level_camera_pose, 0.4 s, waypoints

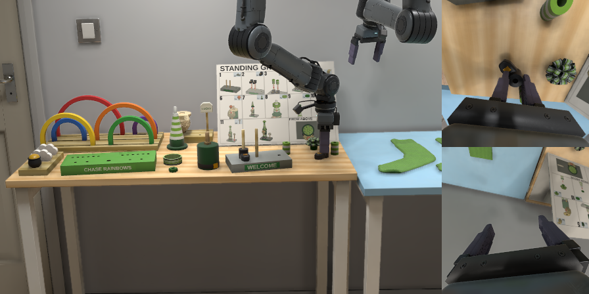R 496 341 2184, -12 95 28, -92 0 -38, 94. L 315 583 1914, 0 100 0, 11 0 99, 29. Base. Camera 614, -1 29 96, 100 3 0
R624585796488595528408500462094 L579646729500600500511500599029 B500500500

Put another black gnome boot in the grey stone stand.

L557627722500600500467500594021
